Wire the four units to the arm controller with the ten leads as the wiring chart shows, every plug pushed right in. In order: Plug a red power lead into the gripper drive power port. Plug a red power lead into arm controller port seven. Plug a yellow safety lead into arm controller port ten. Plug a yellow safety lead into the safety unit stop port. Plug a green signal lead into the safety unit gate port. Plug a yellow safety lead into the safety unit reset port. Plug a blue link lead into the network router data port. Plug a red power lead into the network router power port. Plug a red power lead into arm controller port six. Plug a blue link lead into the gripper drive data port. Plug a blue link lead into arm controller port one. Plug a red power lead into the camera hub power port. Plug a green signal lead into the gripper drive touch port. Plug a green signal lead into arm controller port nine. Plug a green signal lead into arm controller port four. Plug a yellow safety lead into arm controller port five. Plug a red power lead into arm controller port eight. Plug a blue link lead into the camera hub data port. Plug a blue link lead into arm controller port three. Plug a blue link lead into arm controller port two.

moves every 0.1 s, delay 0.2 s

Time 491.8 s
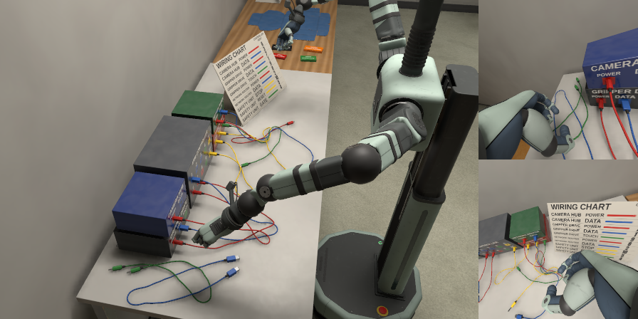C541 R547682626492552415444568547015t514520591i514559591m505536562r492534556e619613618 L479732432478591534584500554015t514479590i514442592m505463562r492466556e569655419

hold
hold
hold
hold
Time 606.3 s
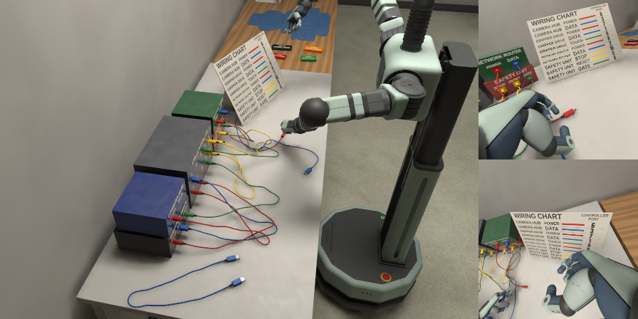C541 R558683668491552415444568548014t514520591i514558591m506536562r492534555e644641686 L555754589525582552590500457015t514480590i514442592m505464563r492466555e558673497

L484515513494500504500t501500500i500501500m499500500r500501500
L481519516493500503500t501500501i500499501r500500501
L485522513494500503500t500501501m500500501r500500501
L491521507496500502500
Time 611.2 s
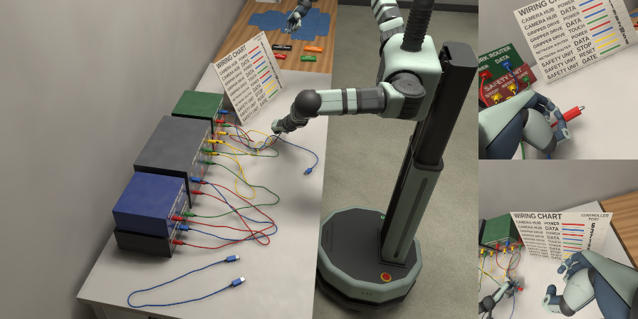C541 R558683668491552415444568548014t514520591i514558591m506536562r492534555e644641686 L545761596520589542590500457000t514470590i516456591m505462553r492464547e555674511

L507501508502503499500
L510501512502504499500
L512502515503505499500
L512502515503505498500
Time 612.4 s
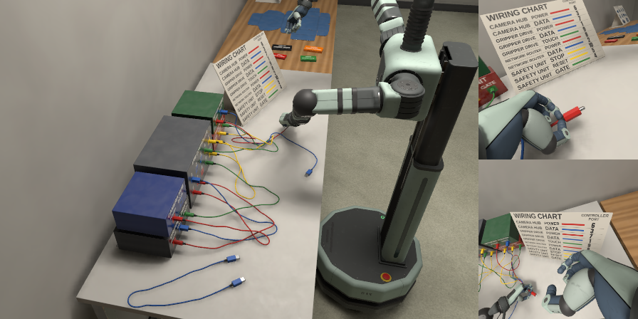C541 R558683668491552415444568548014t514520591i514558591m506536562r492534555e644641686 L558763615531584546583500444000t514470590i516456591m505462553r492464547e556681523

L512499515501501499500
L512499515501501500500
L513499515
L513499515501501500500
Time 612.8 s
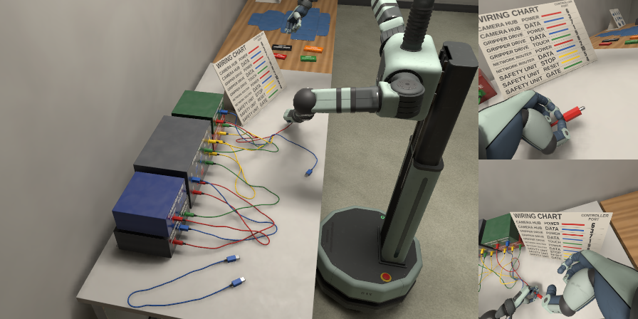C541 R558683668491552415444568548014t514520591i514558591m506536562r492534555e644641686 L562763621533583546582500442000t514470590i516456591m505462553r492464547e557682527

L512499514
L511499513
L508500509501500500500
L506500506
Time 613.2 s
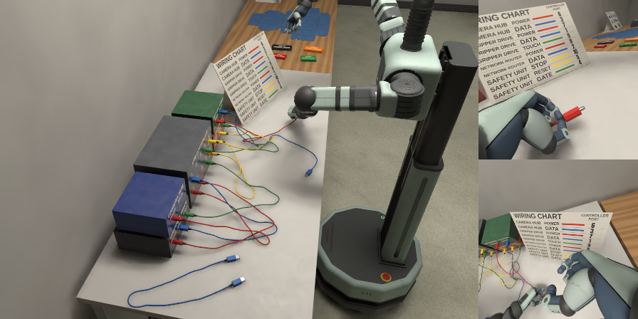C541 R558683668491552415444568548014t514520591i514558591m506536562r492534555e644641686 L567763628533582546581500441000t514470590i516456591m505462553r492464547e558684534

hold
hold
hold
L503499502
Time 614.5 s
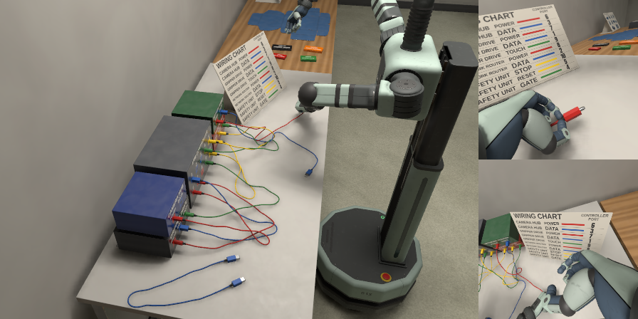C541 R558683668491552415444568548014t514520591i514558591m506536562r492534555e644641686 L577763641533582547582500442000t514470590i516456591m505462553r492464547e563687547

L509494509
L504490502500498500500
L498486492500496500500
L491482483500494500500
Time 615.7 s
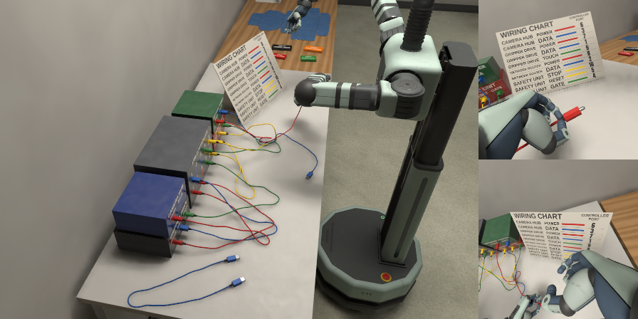C541 R558683667491552415444568548014t514520591i514558591m506536562r492534555e644641686 L569745628522581554594496467000t514470590i516456591m505462553r492464547e558679535

L483481467500487497500
L485483466500485497500
L487485465501483496500
L488486465501483496500
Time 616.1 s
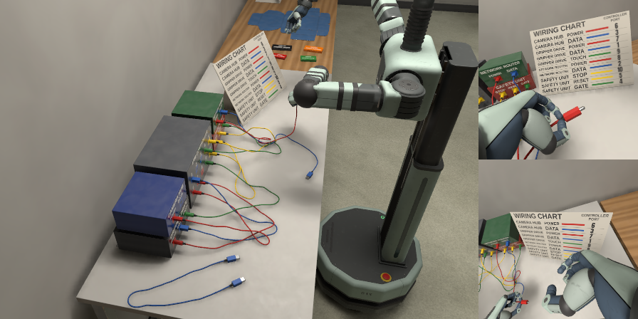C541 R558683667491552415444568548014t514520591i514558591m506536562r492534555e644641686 L560736613516581557598491485000t514470590i516456591m505462553r492464547e556672524

L488487465501482496500e502478488
L488487466502482495500e504469490
L488487465502482495500e507464490
L488487465502482496500e509464490
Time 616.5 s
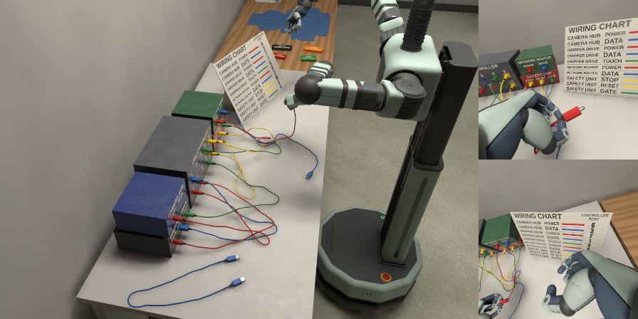C541 R558683668491552415444568548014t514520591i514558591m506536562r492534555e644641686 L554729598505579561598484511000t514470590i516456591m505462553r492464547e556664518

L489487465501482496500e510466488
L488486465501482495500e513466486
L488488465502482495500e513472483
L488489465502483496500e513477482
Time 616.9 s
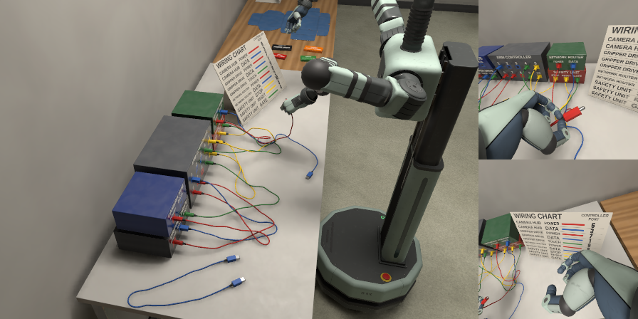C541 R558683668491552415444568548014t514520591i514558591m506536562r492534555e644641686 L547723581492577564588476540000t514470590i516456591m505462553r492464547e561644511

L487494463502483496500e511484480
L486500463503482496500
L485506462504482497500
L484510461504483497500
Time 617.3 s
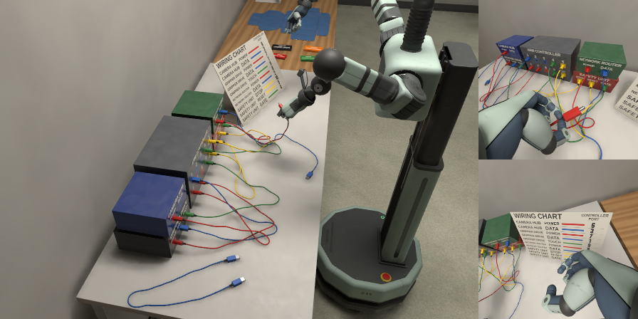C541 R558683667491552415444568548014t514520591i514558591m506536562r492534555e644641686 L542720567482575563575469558000t514470590i516456591m505462553r492464547e565638504

L484512460504483497500
L484512460505482497500
L484511460505482497500
L483511461504482497500e506515472
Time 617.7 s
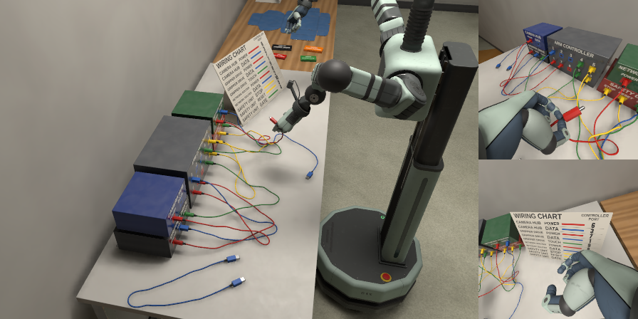C541 R558683667491552415444568548014t514520591i514558591m506536562r492534555e644641686 L534723550469573561555461574000t514470590i516456591m505462553r492464547e567641492

L483512463504483497500e506516475
L483513465504484498500e505517480
L482516472503488498500e503515486
L482520480502491499500
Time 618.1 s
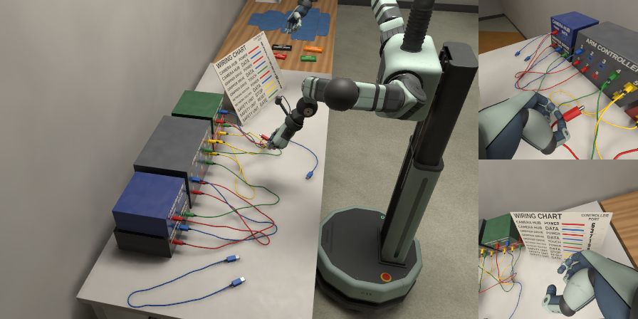C541 R558683667491552415444568548014t514520591i514558591m506536562r492534555e644641686 L526729533456570556532453583000t514470590i516457591m505462553r492464547e570648479

L481523485502494500500
L480524489502496500500
L480524489502496500500
L480524490502496500500
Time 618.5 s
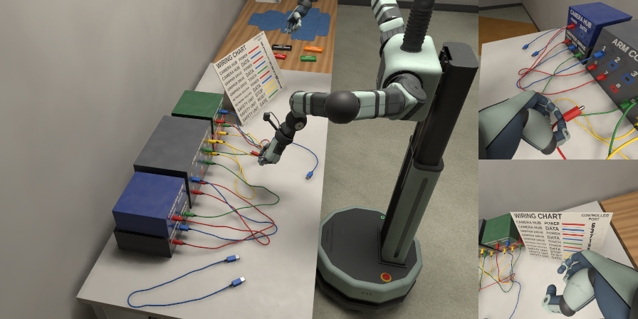C541 R558683667491552415444568548014t514520591i514558591m506536562r492534555e644641686 L517737524449568552518449584000t514470590i516457591m505462553r492464547e570654475

L479523493502497500500
L478520496
L477517500501501500500
L476514505500502500500
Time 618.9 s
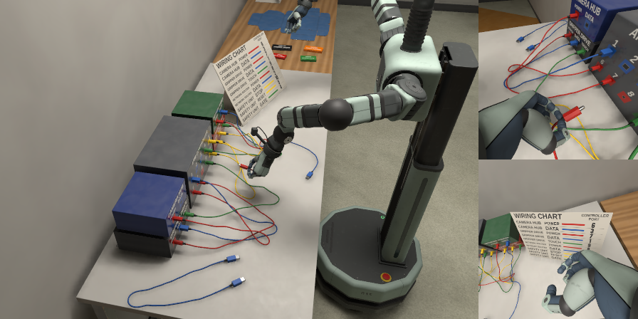C541 R558683667491552415444568548014t514520591i514558591m506536562r492534555e644641686 L507748520447567552513446583000t514470590i516457591m505462553r492464547e567661477

L475512507500502500500
L474512508500503500500
L475511507500503500500
L477509506
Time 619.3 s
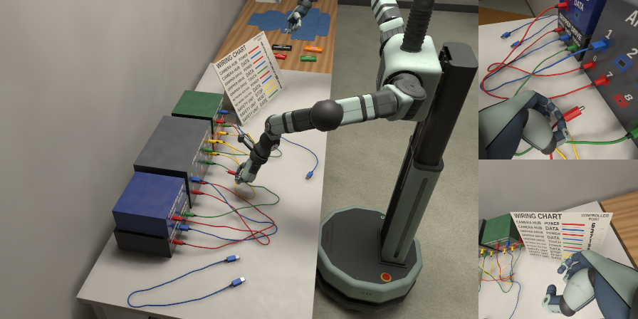C541 R558683667491552415444568548014t514520591i514558591m506536562r492534555e644641686 L494756522449567553515446583000t514470590i516457591m505462553r492464547e561667487

L480506505
L482504504
L487502502500501501500
L492501501
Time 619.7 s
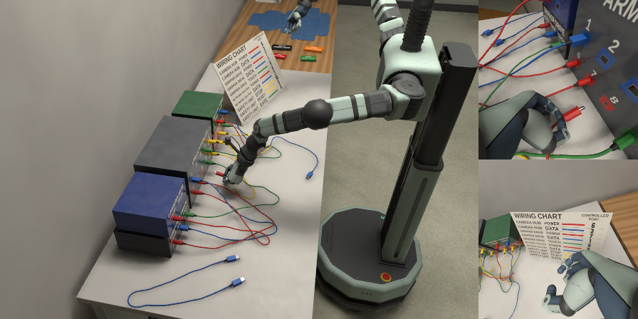C541 R558683667491552415444568548014t514520591i514558591m506536562r492534555e644641686 L484760525450567554517446582000t514470590i516457591m505462553r492464547e559671493

hold
hold
hold
L497501501500500497500
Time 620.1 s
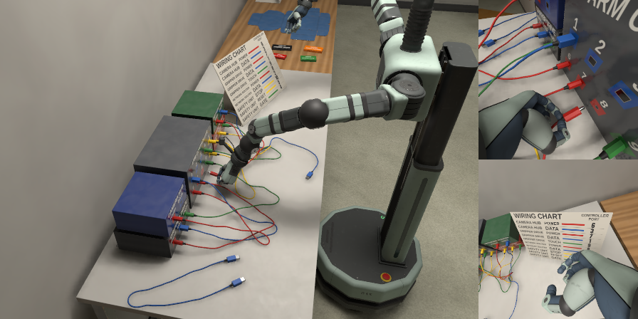C541 R558683667491552415444568548014t514520591i514558591m506536562r492534555e644641686 L480761526450567555518446582000t514470590i516457591m505462553r492464547e558673497

L494502504499500493500
L493503507498500491500
L491502507498500491500
L492500505
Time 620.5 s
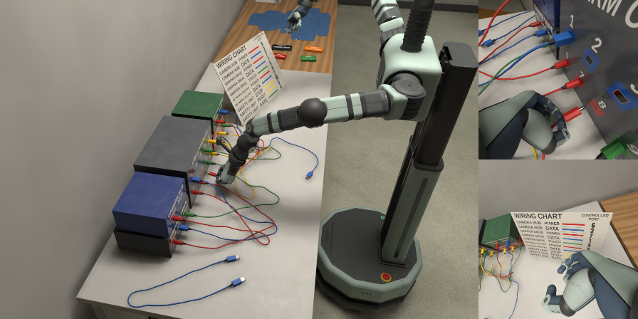C541 R558683667491552415444568548014t514520591i514558591m506536562r492534555e644641686 L479762526454570554515446583000t514470590i516457591m505462553r492464547e557675501

L495499503499500498500
L497499500
L497498500
hold
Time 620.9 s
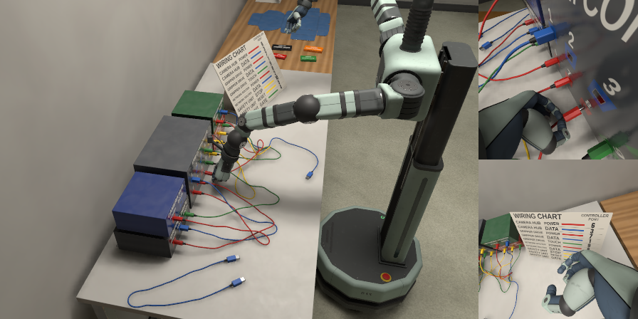C541 R558683668491552415444568548014t514520591i514558591m506536562r492534555e644641686 L475762529460575553510447584000t514470590i516457591m505462553r492464547e555679512

hold
hold
L502499499
L504498498
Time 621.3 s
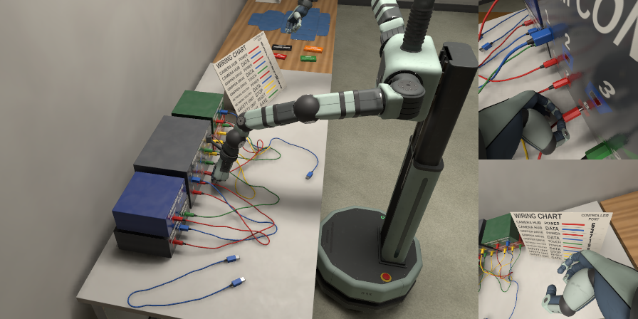C541 R558683667491552415444568548014t514520591i514558591m506536562r492534555e644641686 L474762529461575553510447584000t513469590i516456591m505462553r492464547e555680514

hold
L500498499
L498498500
L497498500
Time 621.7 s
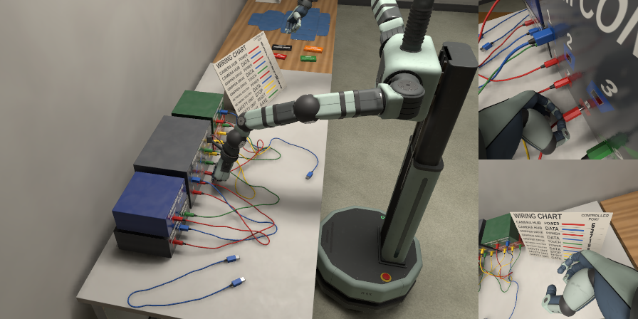C541 R558683667491552415444568548014t514520591i514558591m506536562r492534555e644641686 L475762529460575553510447584000t514469590i516457591m505462553r492464547e555679512

hold
hold
L499499500
hold
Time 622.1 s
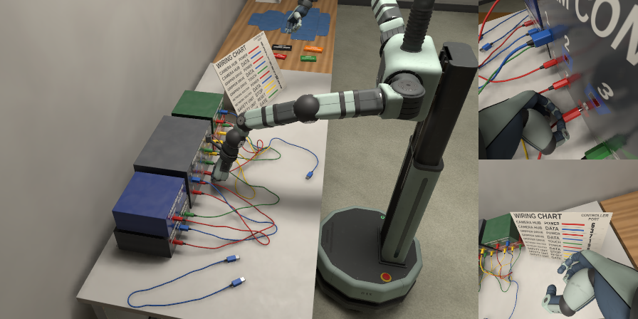C541 R558683667491552415444568548014t514520591i514558591m506536562r492534555e644641686 L474762529461575553510447584000t513469590i516456591m505462553r492464547e555680514

hold
L499497500501500502500
L499495500501499503500
L499494500501498503500
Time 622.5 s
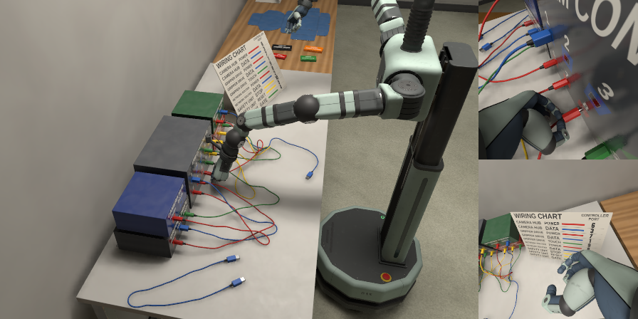C541 R558683667491552415444568548014t514520591i514558591m506536562r492534555e644641686 L474762529460575553510447584000t513469590i516456591m505462553r492464547e555680514

L498493500500498503500
L498495500500499503500
hold
hold
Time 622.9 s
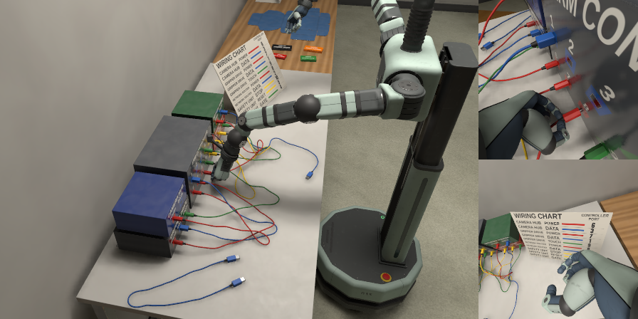C541 R558683667491552415444568548014t514520591i514558591m506536562r492534555e644641686 L474761529457574552510447584000t513469590i516456592m505462553r492464547e555678511

L497497500t503488493i502512492
L495496501t504482489i504517487
L493496502t505479486i505519484
L491496503
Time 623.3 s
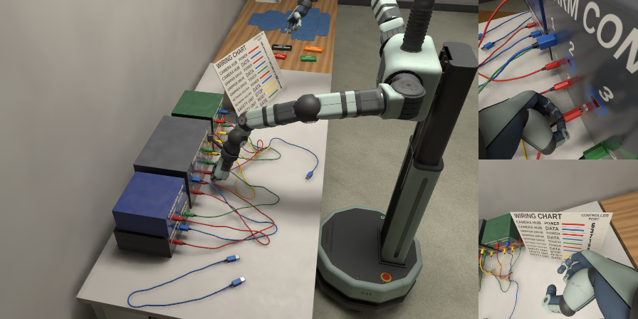C541 R558683667491552415444568548014t514520591i514558591m506536562r492534555e644641686 L474761529456573552510447584000t513469590i516456592m505462553r492464547e555678511

L490496503
L491496503i505520484
hold
hold
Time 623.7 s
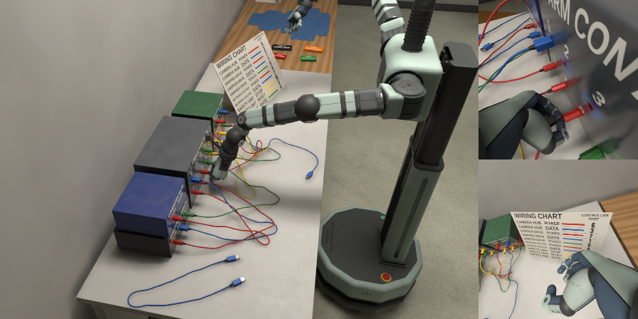C541 R559683667491552415444568548014t514520591i514558591m506536562r492534555e644641686 L472760529456574552510447584000t513469590i516456591m505462553r492464547e555680514

hold
L492495503501500502500
L491495503501500503500
L490495504
L489494504501500503500
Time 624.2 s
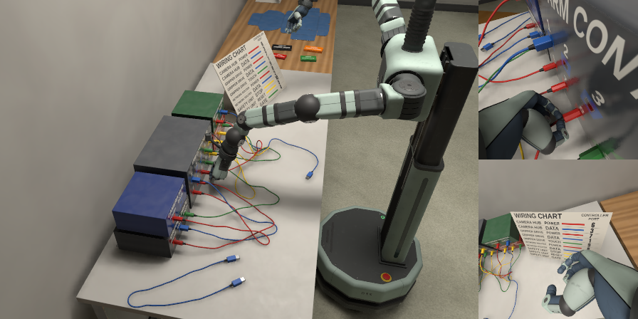C541 R559683667491552415444568548014t514520591i514558591m506536562r492534555e644641686 L472760529456574552509447584000t513469590i516456591m505462553r492464547e555681515

L488494504
hold
hold
hold
